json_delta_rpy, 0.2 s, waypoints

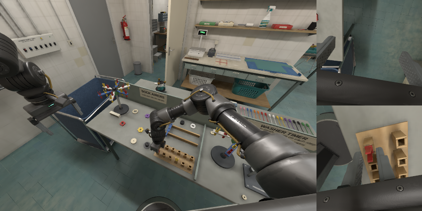R 443 -38 936, 0 0 -100, 85 -52 0, 24. L 449 353 1270, 0 0 -100, -81 59 0, 110. Base. Camera 132 -8 1625, 72 -7 -69, -10 -99 0

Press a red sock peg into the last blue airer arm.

{"right": {"position": {"x": -0.1, "y": 0.0, "z": -11.8}, "rotation": {"roll": 0.1, "pitch": -0.1, "yaw": 0.0}}, "left": {"position": {"x": 0.3, "y": -0.3, "z": 0.0}, "rotation": {"roll": -0.1, "pitch": 0.1, "yaw": 0.2}}}
